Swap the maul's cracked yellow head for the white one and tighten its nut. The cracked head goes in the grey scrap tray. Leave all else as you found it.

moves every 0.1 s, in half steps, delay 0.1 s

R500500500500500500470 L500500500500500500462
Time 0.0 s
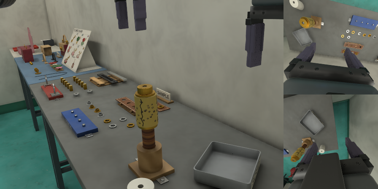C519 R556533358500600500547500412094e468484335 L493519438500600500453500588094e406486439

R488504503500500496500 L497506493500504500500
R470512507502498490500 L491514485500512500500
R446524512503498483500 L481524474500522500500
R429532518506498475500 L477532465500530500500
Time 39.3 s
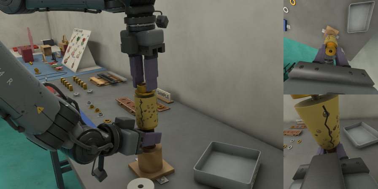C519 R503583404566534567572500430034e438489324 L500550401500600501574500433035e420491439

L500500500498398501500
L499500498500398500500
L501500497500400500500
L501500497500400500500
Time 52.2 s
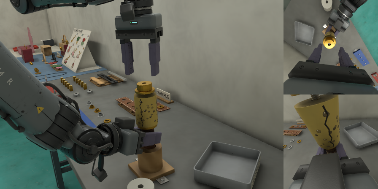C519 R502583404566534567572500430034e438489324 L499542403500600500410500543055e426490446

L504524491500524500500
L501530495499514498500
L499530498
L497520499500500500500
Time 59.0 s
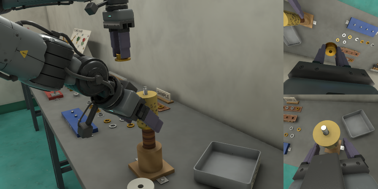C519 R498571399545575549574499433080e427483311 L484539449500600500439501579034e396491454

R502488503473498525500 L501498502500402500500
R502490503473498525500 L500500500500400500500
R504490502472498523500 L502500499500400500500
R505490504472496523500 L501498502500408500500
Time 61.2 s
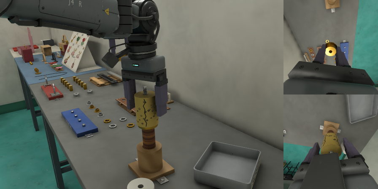C519 R499564401500600500577500437080e453492326 L484539449500600500401500483034e401490464

Re513500495
hold
R502500499500500500462e513500499
R500500500
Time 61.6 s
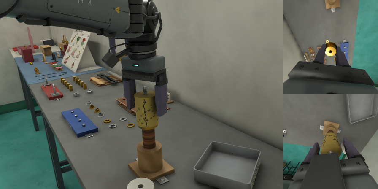C519 R499564401500600500577500437080e455492324 L484539449500600500401500483034e401490464

hold
hold
hold
hold
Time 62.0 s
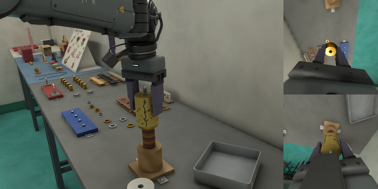C519 R499564401500600500577500437053e456492324 L484539449500600500401500483034e401490464

R502490499
R502470499
R501448502
R501430502
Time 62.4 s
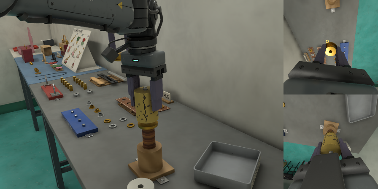C519 R500560401500600500577500437053e455492324 L484539449500600500401500483034e401490464

R500420500
R500416500
R509422499
R532436495
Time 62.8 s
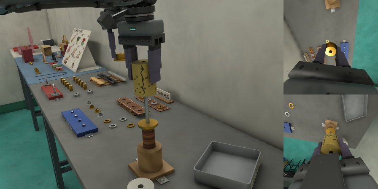C519 R500543401500600501577500437053e450491326 L484539449500600500401500483034e401490464

R558456492
R582484490
R592510488
R592532488
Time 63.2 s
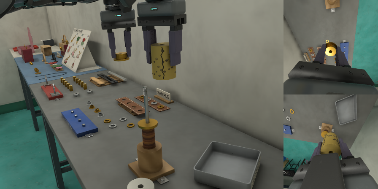C519 R514536399500600500577500437053e451492334 L484539449500600500401500483034e401490464

R585550488
R581562488
R575568489
R568574491
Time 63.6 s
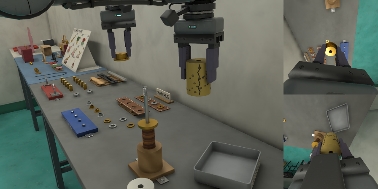C519 R532548397500600500577500437053e462492339 L484539449500600500401500483034e401490464

R560580491
R548588491
R534592494
R521590497
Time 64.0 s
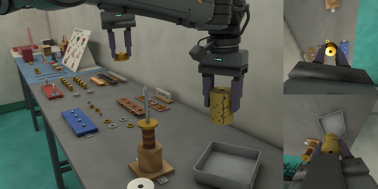C519 R544566395500600500577500437053e475490340 L484539449500600500401500483034e401490464

R512580497
R505560497
R501536497
R502514499
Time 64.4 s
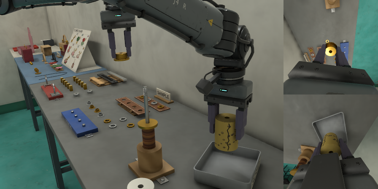C519 R546581395500600500577500437053e483487343 L484539449500600500401500483034e401490464

hold
R500500500
hold
hold
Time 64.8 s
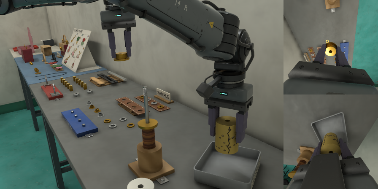C519 R547583395500600500577500437053e484487343 L484539449500600500401500483034e401490464

hold
R500520500
R500542500
R501554502
R501554502
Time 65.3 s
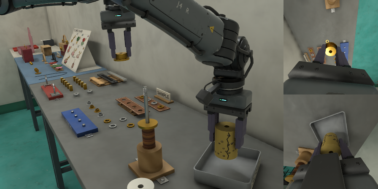C519 R546588394500600500577500437053e487486345 L484539449500600500401500483034e401490464

R501542502
R500528500
R502514499
hold
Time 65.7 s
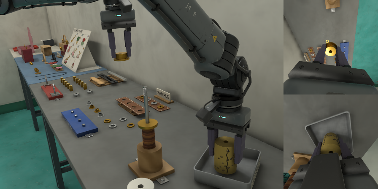C519 R546597395500600500577500437053e494481353 L484539449500600500401500483034e401490464

hold
hold
hold
hold
R500500500500500500525
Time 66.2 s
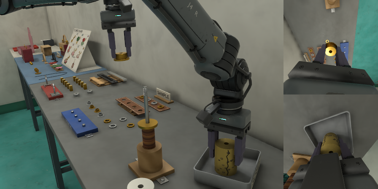C519 R546598395500600500577500437053e495481354 L484539449500600500401500483034e401490464

hold
hold
hold
hold
hold
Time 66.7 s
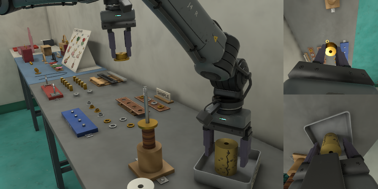C519 R546598395500600500577500437078e495481354 L484539449500600500401500483034e401490464

R501490502
R501468502
R499444498
R495422496
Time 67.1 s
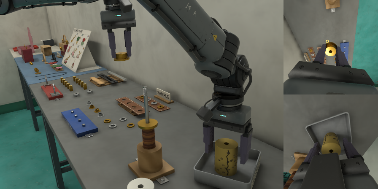C519 R547594395500600500577500437078e492483350 L484539449500600500401500483034e401490464

R481418488
R456434472
R431462457
R417486448
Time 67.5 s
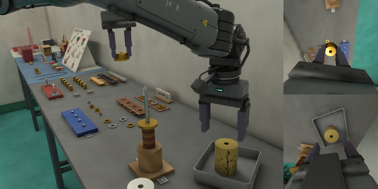C519 R542578392501600501577500437078e478490338 L484539449500600500401500483034e401490464

R413498446
R412502447
R412502447
R412502447
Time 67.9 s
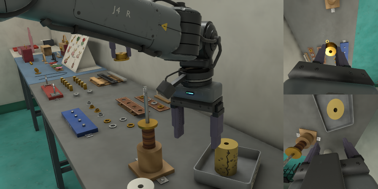C519 R523576381500600500577500437078e459492324 L484539449500600500401500483034e401490464

R414500448
R414500448
R419508452e458476434
R427522457
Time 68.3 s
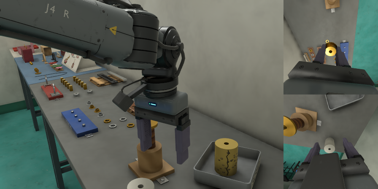C519 R504576369500600500577500437078e444488310 L484539449500600500401500483034e401490464

R450532469
R475534484
R494526497
R500514500
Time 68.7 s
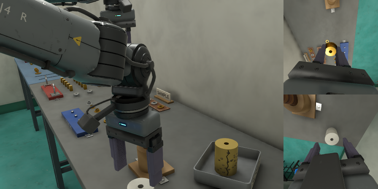C519 R493582362500600500577500437078e441485301 L484539449500600500401500483034e401490464

hold
hold
hold
hold
R503516498
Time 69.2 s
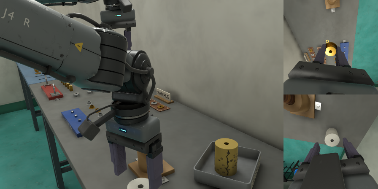C519 R493584362500600500577500437078e442485302 L484539449500600500401500483034e401490464

R507536496
R506550499
R503556498
R502548499
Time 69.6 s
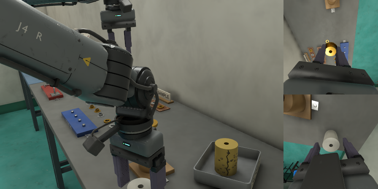C519 R494593362500600500577500437078e445486304 L484539449500600500401500483034e401490464

R500532500
R500516500
hold
R500500500
